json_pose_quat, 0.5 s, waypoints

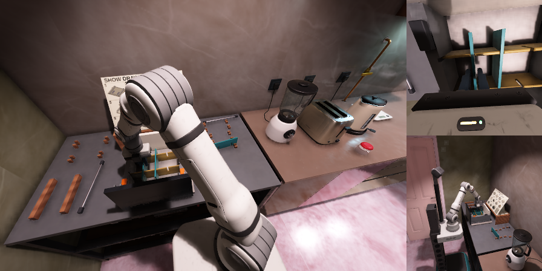R 469 335 116, 0 0 -100, 0 -100 0, 15. Base. Camera 3 134 738, 68 -15 -71, -21 -98 0
{"arm": {"position": [0.469, 0.335, 0.116], "rotation": [0.001, -1.000, 0.002, 0.001], "gripper": 0.015}, "base": [0.000, 0.000, 0.000]}

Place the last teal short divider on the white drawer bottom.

{"arm": {"position": [0.483, 0.278, 0.175], "rotation": [0.001, -0.995, 0.102, 0.000], "gripper": 0.022}}
